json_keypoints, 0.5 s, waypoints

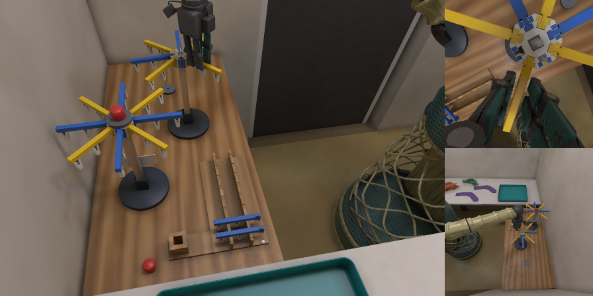R 844 -388 1019, -1 1 -100, -83 -55 0, 21. Base. Camera 1056 314 1497, -24 -60 -76, -93 37 0
{"arm": {"points": [845.2, -389.2, 1139.1, 861.5, -377.1, 1019.0, 827.0, -399.9, 1019.1]}, "base": [0.0, 0.0, 0.000]}

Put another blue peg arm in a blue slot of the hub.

{"arm": {"points": [846.1, -363.4, 1168.2, 864.1, -353.7, 1048.2, 830.4, -377.7, 1048.3]}}
